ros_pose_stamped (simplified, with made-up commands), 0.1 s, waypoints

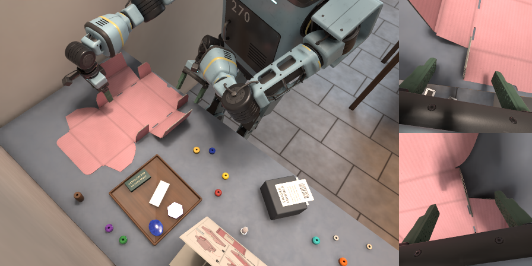R 574 -232 76, -14 -1 -99, 19 -98 -1, 90. L 290 -50 65, 55 11 -83, 19 -98 0, 90. Base. Camera 747 522 976, -36 -37 -86, -80 59 8
right_pose: {position: {x: 0.5744, y: -0.2320, z: 0.0761}, orientation: {x: 0.993, y: 0.095, z: -0.068, w: 0.000}}
right_gripper: {position: 0.0904}
left_pose: {position: {x: 0.2905, y: -0.0504, z: 0.0655}, orientation: {x: -0.952, y: -0.091, z: -0.292, w: 0.030}}
left_gripper: {position: 0.0900}
base: {forward: 0.0000, left: 0.0000, turn_left: 0.000}

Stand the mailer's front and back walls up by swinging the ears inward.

right_pose: {position: {x: 0.5722, y: -0.2310, z: 0.0356}, orientation: {x: 0.993, y: 0.095, z: -0.066, w: 0.004}}
left_pose: {position: {x: 0.3114, y: -0.0489, z: 0.0270}, orientation: {x: -0.949, y: -0.090, z: -0.301, w: 0.029}}
base: {forward: 0.0003, left: 0.0004, turn_left: 0.000}
